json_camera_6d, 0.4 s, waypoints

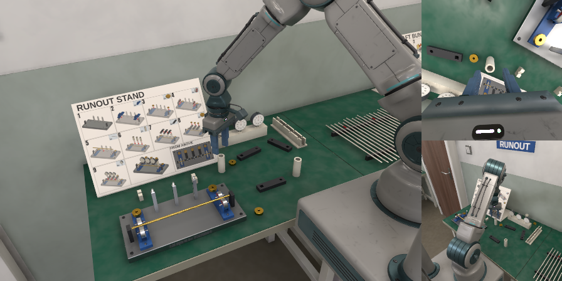R 31 19 996, 5 84 54, -59 47 -66, 44. Base. Camera 668, -6 -83 -55
{"arm": {"position": [0.031, 0.019, 0.996], "rotation": [0.807, 0.286, -0.518, -0.589, 0.467, -0.660], "gripper": 0.044}, "base": [0.000, 0.000, 0.000]}

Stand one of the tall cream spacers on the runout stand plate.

{"arm": {"position": [0.035, 0.061, 1.030], "rotation": [0.793, 0.303, -0.528, -0.606, 0.469, -0.642], "gripper": 0.044}, "base": [0.000, 0.000, 0.000]}
